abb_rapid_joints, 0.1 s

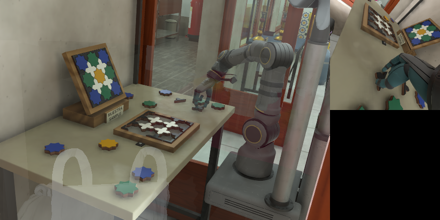R joints 18 -5 -26 118 36 75 -108, 334 -131 25, 0 0 -100, 62 79 0, 16, tips 13 19 104, 13 58 106, 6 36 62. Torso joints 337. Base. Camera -100 1164 533, 39 -84 -37, -89 -45 8
MoveAbsJ [17.8,-5.4,-26.3,117.6,35.8,74.8,-107.8], vmax, fine, tool0;
g_MoveTo 15.6;
Set_thumb [12.7,19.3,104.4];
Set_index [12.9,58.5,105.7];
Set_middle [5.6,36.4,62.2];
Set_torso [337.2];
Set_base [0.0,0.0,0.0];

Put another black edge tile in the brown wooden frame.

MoveAbsJ [17.8,-4.7,-26.4,118.9,36.5,73.3,-109.0], vmax, fine, tool0;
g_MoveTo 9.8;
Set_thumb [12.6,23.3,104.4];
Set_index [12.9,52.5,105.7];
Set_middle [5.6,36.6,61.6];
